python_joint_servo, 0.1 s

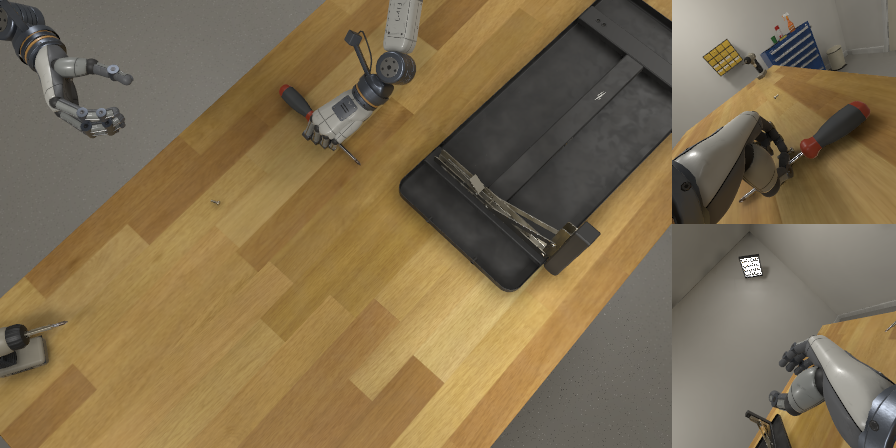R joints 57 53 -54 129 -159 33 -36, 466 -1 397, 22 98 0, 98 -22 0, 40, tips 15 19 124, 21 74 125, 4 75 126, -12 75 122, -28 77 109. L joints 6 76 -40 91 -40 42 90, 350 268 12, 4 -29 -96, -53 81 -26, 0, tips 17 -38 106, 19 -52 108, 6 -45 64, -10 -42 57, -22 -41 52. Torso joints 688. Camera 956 315 1205, -33 -2 -94, 4 100 -3
right.servo_j([0.987, 0.926, -0.935, 2.259, -2.778, 0.578, -0.625])
right.gripper.move(0.040)
right.move_thumb(0.015, 0.019, 0.124)
right.move_index(0.021, 0.074, 0.125)
right.move_middle(0.004, 0.075, 0.126)
right.move_ring(-0.012, 0.075, 0.122)
right.move_little(-0.028, 0.077, 0.109)
left.servo_j([0.108, 1.323, -0.695, 1.596, -0.696, 0.740, 1.572])
left.gripper.move(0.000)
left.move_thumb(0.017, -0.038, 0.106)
left.move_index(0.019, -0.052, 0.108)
left.move_middle(0.006, -0.045, 0.064)
left.move_ring(-0.010, -0.042, 0.057)
left.move_little(-0.022, -0.041, 0.052)
torso.move(0.688)

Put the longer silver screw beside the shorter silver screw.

right.servo_j([0.983, 0.924, -0.936, 2.253, -2.782, 0.573, -0.626])
right.move_middle(0.003, 0.074, 0.125)
left.servo_j([0.277, 1.172, -0.803, 1.558, -0.843, 0.816, 1.643])
left.move_thumb(0.018, -0.041, 0.105)
left.move_index(0.020, -0.048, 0.106)
left.move_ring(-0.010, -0.041, 0.058)
left.move_little(-0.021, -0.041, 0.053)
torso.move(0.689)
